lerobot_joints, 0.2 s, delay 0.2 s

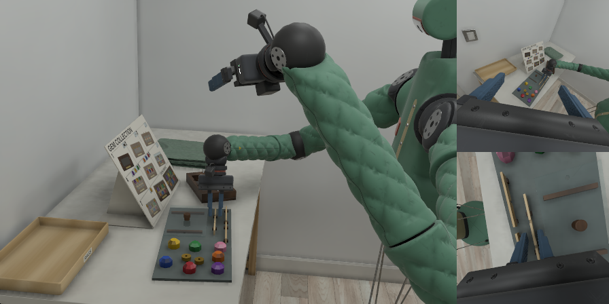R joints 49 36 -59 110 -109 89 -35, 687 -58 45, -4 31 -95, 99 12 -1, 20. L joints 20 69 26 120 -62 78 -16, 572 468 568, 50 -76 -41, -83 -56 2, 110. Torso joints 683. Base. Camera 477 1511 758, 10 -95 -30, -99 -12 3
{"right_j1.pos": 48.6, "right_j2.pos": 36.5, "right_j3.pos": -58.6, "right_j4.pos": 110.4, "right_j5.pos": -109.0, "right_j6.pos": 88.5, "right_j7.pos": -34.7, "right_grip.pos": 18, "left_j1.pos": 20.0, "left_j2.pos": 69.1, "left_j3.pos": 25.5, "left_j4.pos": 119.7, "left_j5.pos": -61.7, "left_j6.pos": 77.5, "left_j7.pos": -15.6, "left_grip.pos": 100, "t1.pos": 682.6, "forward.pos": 0.0, "left.pos": 0.0, "turn_left.pos": 0.0}

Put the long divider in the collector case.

{"right_j1.pos": 47.7, "right_j2.pos": 36.6, "right_j3.pos": -59.2, "right_j4.pos": 109.9, "right_j5.pos": -110.4, "right_j6.pos": 87.2, "right_j7.pos": -35.4, "right_grip.pos": 18, "left_j1.pos": 20.0, "left_j2.pos": 69.1, "left_j3.pos": 25.5, "left_j4.pos": 119.7, "left_j5.pos": -61.7, "left_j6.pos": 77.5, "left_j7.pos": -15.7, "left_grip.pos": 100, "t1.pos": 682.6, "forward.pos": 0.1, "left.pos": 0.0, "turn_left.pos": 0.0}
